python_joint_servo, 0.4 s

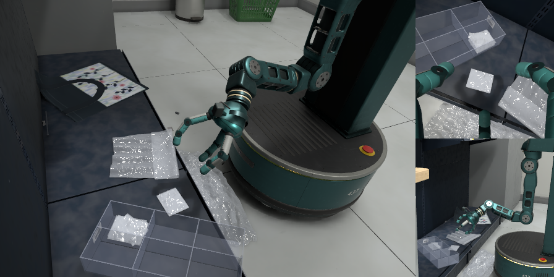R joints -5 -7 115 47 -64 78, 492 115 335, 70 10 -71, -1 -99 -14, 93, tips 0 -55 153, 48 27 153, -48 27 153. Torso joints 152. Camera 727 564 815, -39 -66 -64, -90 42 11
arm.servo_j([-0.089, -0.128, 2.002, 0.824, -1.117, 1.355])
arm.gripper.move(0.093)
arm.move_thumb(0.000, -0.055, 0.153)
arm.move_index(0.048, 0.027, 0.153)
arm.move_middle(-0.048, 0.027, 0.153)
torso.move(0.152)

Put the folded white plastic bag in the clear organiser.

arm.servo_j([-0.089, -0.125, 2.018, 0.817, -1.132, 1.371])
arm.gripper.move(0.094)
arm.move_index(0.048, 0.028, 0.153)
arm.move_middle(-0.048, 0.028, 0.153)
torso.move(0.110)
